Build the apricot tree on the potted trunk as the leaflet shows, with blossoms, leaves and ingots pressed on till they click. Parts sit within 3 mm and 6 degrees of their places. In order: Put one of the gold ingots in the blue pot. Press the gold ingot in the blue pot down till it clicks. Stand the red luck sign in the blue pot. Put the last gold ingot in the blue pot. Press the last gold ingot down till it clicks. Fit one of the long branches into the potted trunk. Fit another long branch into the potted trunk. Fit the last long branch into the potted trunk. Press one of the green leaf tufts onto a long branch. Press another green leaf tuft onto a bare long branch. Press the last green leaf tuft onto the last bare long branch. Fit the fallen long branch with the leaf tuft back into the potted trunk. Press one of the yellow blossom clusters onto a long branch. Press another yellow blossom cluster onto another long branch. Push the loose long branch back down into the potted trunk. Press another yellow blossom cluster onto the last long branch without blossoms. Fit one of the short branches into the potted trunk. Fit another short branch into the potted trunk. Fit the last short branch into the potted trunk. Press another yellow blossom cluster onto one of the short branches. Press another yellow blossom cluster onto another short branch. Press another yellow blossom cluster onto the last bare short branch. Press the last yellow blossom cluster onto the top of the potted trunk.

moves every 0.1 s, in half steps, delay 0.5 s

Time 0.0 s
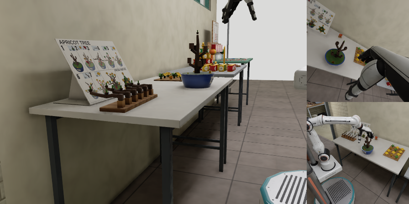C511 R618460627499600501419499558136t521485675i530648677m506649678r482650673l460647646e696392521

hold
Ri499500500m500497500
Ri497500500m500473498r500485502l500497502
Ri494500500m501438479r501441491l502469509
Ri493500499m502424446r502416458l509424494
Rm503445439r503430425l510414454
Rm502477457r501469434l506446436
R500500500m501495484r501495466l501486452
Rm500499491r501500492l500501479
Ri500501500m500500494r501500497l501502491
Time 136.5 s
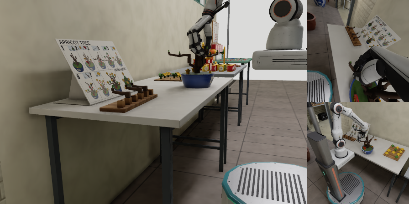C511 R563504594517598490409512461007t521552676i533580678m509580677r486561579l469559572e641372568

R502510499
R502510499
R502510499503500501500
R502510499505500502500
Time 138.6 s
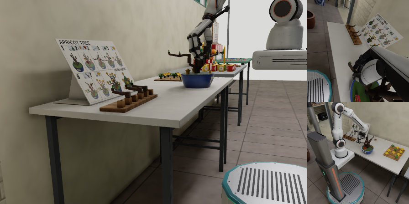C511 R563509594517598491409512461018t521547676i533586678m509586678r486560580l469559573e639373570

R492408546500524500500r500500503l500500503
R491418565500532500500l501500502
R493430577500536500500r500499502l501500502
R494442584501538502500l501499501
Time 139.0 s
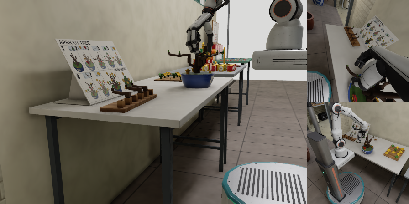C511 R562496595516598491407511465061t521525677i533608678m509608678r486558590l469556581e646372563

R496454587501538502500
R496466587503538501500
R495476590504538500500
R494488591504538500500
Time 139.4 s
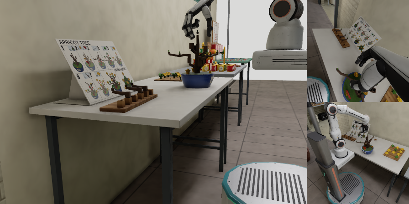C511 R560478608512599488401510487071t521521677i533612678m509613678r486557593l470556584e651372558

R495500592503538501500
R496512594505538502500
R495522597505538502500
R494532595505538502500
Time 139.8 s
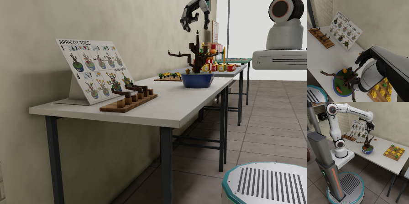C511 R558469627507599485402509516071t521521677i533612678m509613678r486557594l470555585e649372560

R497540596507538501500
R500544598507538501500
R503546599507538501500
R508546599507540501500
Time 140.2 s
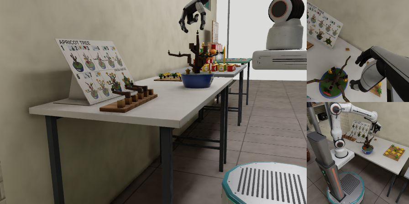C511 R557471648502599485410508544071t521521677i533612678m509613678r486557594l470555585e644372568

R511546597507538501500
R516546594507538501500
R522550591507538501500
R524554587507538501500
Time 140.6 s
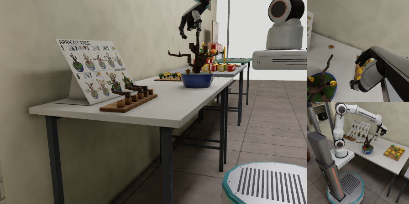C511 R556480669498599487426507567071t521521677i533612678m509613678r486557594l470555585e637375580

R527560586506538499500
R532566581508538498500
R533570578508538498500
R531570572508536498500
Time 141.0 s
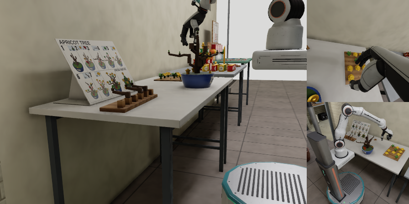C511 R559491691494599490449506586071t521521677i533612678m509613678r486557594l470555585e631380592

R533574571505536497500
R536578572505536497500
R536578567507536496500
R534576557507534496500
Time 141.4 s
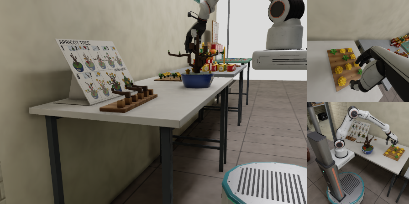C511 R565505709492599494476504597071t521521677i533613678m509613678r486557594l470555585e626387605

R528566546505530497500
R521546529505522497500
R516530516505514497500
hold
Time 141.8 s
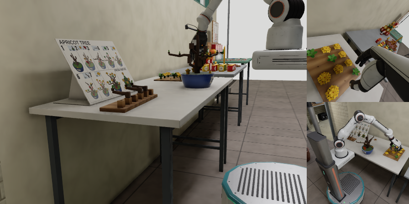C511 R572521725492600497502503600071t521521677i533613678m509613678r486557594l470555585e621399617

R504504500
R501500497
hold
hold
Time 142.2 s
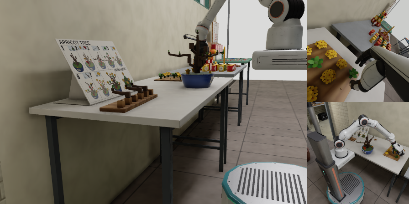C511 R577533733493600500520501598071t521521677i533613678m509613678r486557594l470555585e618408624

hold
hold
R502498495
hold
